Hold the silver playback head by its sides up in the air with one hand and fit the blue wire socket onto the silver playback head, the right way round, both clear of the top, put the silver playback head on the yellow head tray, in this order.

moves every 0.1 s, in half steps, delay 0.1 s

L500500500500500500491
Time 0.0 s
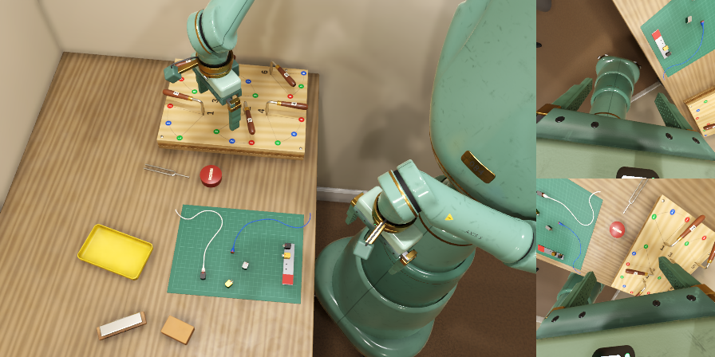C560 R478699404499600500441499581110e521618456 L555701329500600501441500580110e623660308

L497500503503514505500
L492498508509534512490
L488498509514548517500
R502498498500500500482 L486500511516554519491
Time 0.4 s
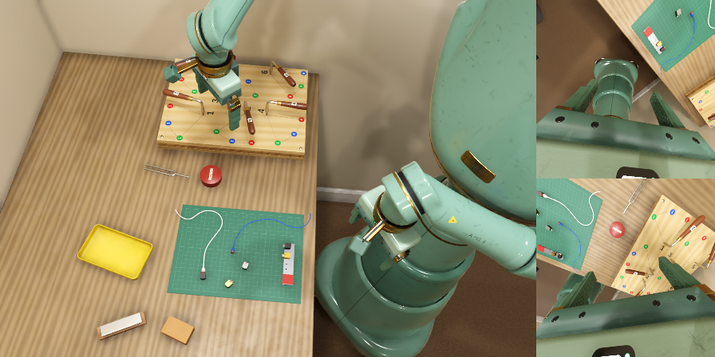C560 R478699404499600500441499581110e521618456 L553701330495600505455493589092e623660305

R504498483500494500500 L486498511516552519500
R507500457500484500482 L486498511515552519491
R509500428498476500500 L487498513515552521500
R512500407498470500482 L488498511517552521491
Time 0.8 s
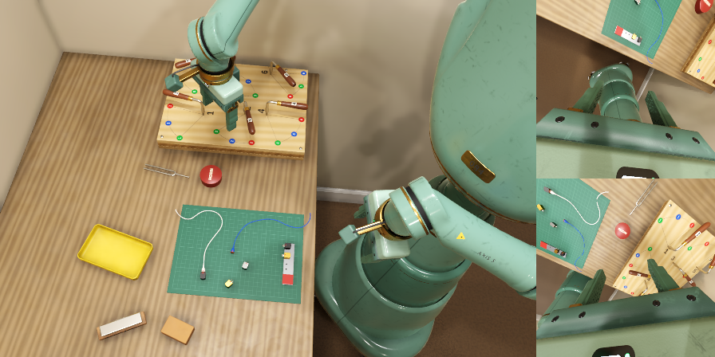C560 R479699398499600500435500576074e520620454 L550701333485597520494479598074e625659295

R516500394498464500500 L488496511516552519500
R515500392498462502482 L490496510515552519491
R516500394498464502500 L490498512515552519500
R516500394498464500486 L490498512515552519491
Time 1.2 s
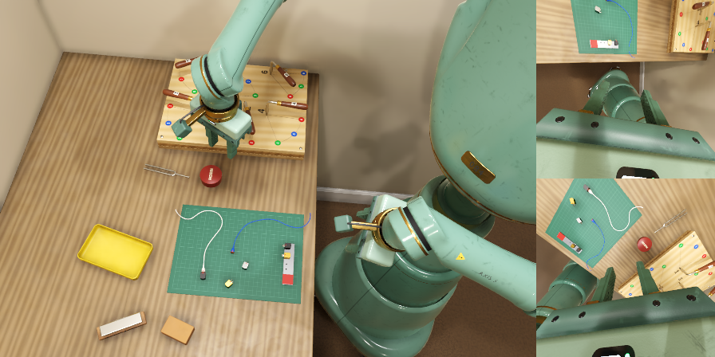C560 R482699376499600498417500556038e517628440 L548700335483591537535470589056e625657289

R515500392498464500500 L492496512515552519500
R516500396498464502500 L492496512515552521491
R515500409498468502500 L492496512517552521500
R511500428498476500500 L492496512515554519491
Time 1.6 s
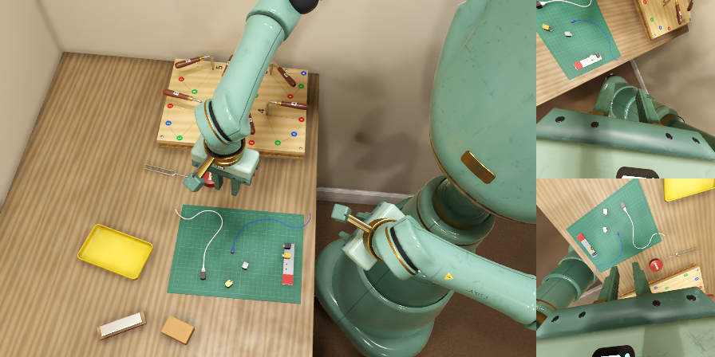C560 R485699353499600497405500532024e515634422 L546700338487584553570470564038e622655286

R507500456498486500500 L492496512515554519500e471492508
R504498481498494500500 L494496511515552519495e470492513
L494496511515552519500
L494498510515552519500
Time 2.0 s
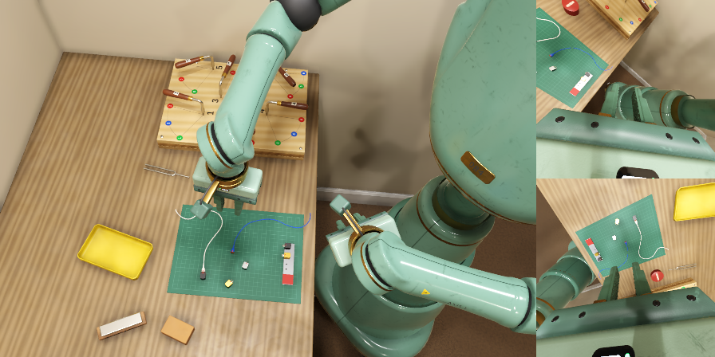C560 R487700345499600497403500524024e515636413 L544699341499576565593476528024e616653287

R500500502 L495498507515552519500
L495496507513552520500
L495496507513552520500
L495498507515550519500
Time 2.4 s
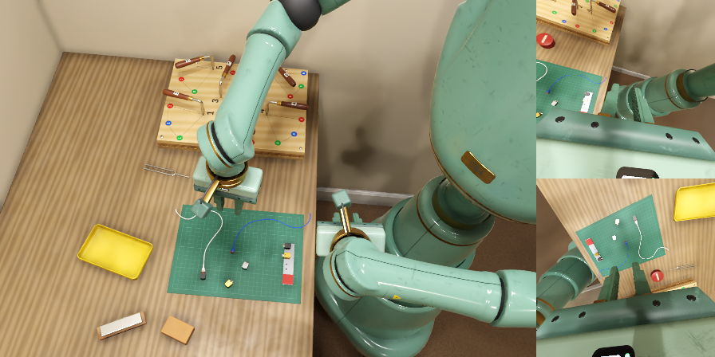C560 R486700345499600496403500524024e515636413 L543699342516570570599490488024e607649290

L495498505512538516500
L498498502
L502500500500504502500
hold
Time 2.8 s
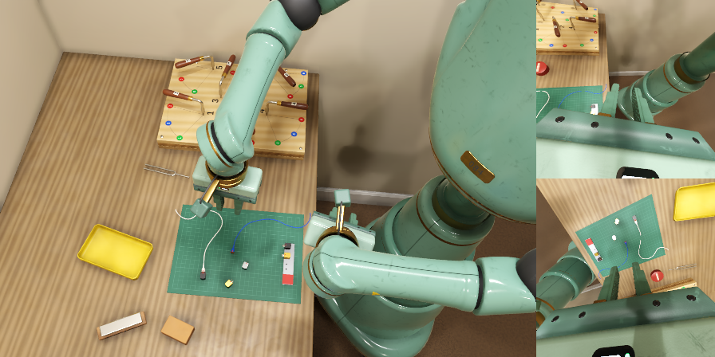C560 R486700345499600496403500524024e515636413 L542698343525567570594500466024e599645295

hold
hold
L500498500
L500498500
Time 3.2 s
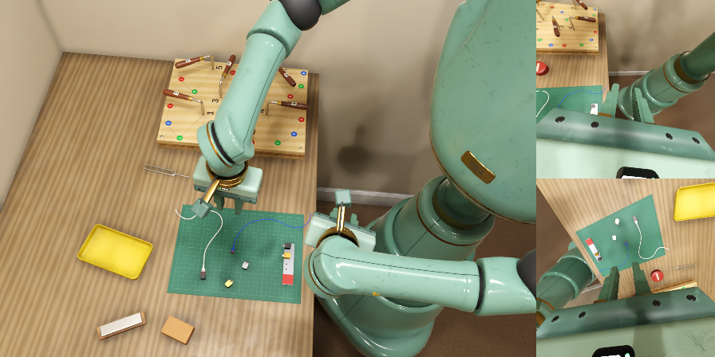C560 R486700345499600496403500524024e515636413 L542699343525567570594500466024e599645295

hold
Re500508500 Le502510498
R500498500
Re495512503 Le503518493
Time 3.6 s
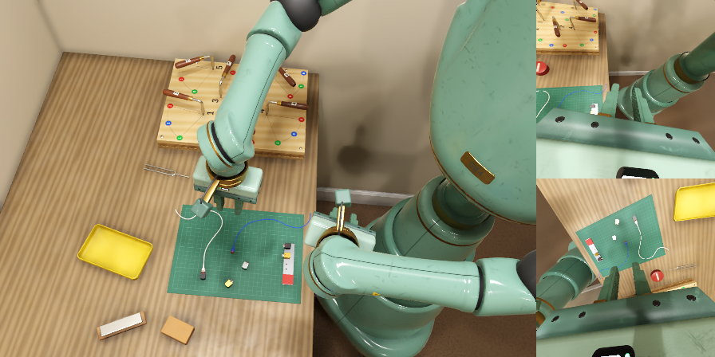C560 R487700345499600496403500524024e515636413 L542698343525567570594500466024e599645295

Re493512504 Le502520491
Re493514504 Le502522491
Re492512502 L500496502e502520491
Re493516504 Le502524489
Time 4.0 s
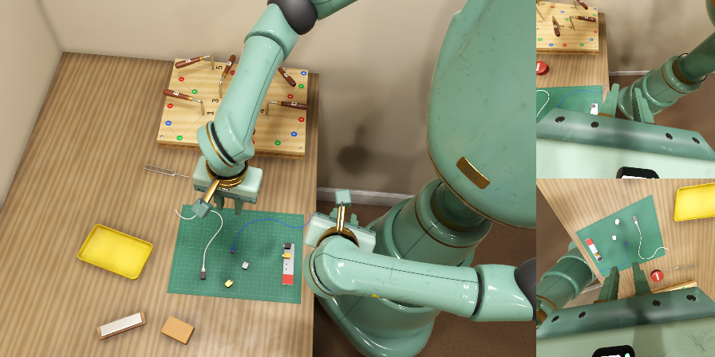C560 R487699345499600496403500524024e514639414 L542698343525567570594500467024e599650293

Re491518504 Le499526488
Re491518504 Le499528486
R500498500e488520503 Le499528486
Re488520503 Le497530486
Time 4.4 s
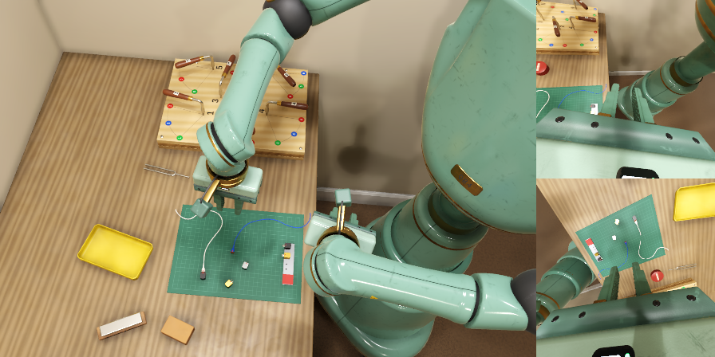C560 R487700345499600496403500524024e512642415 L542698343525567570594500467024e600655290

Re486522503 Le497532484
Re486522503 Le496532482
R500498500e486522501 Le494532483
Re486522501 L502498502e492532483
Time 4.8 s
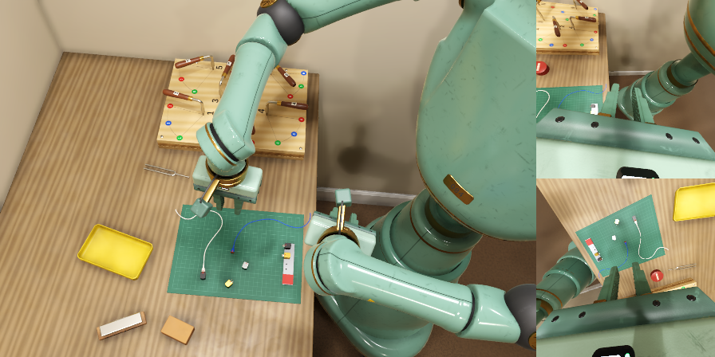C560 R487699345499600496403500524024e509647416 L542698343525567570594500467024e599662287

Re484522502 Le492532483
Re484522502 Le490530484
Re484522500 Le488528482
Re484520500 Le488528482
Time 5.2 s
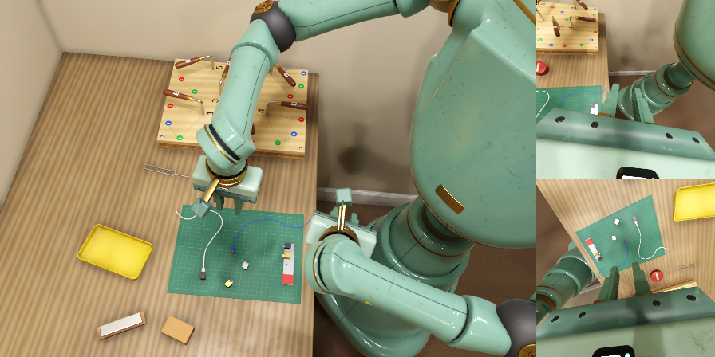C560 R487699345499600496403500524024e506652416 L542698343525567570594500467024e598669283

Re484518500 Le488528484
Re484518500 Le486526485
R500498500e484518500 L500498502e486526485
Re484518500 Le486526485
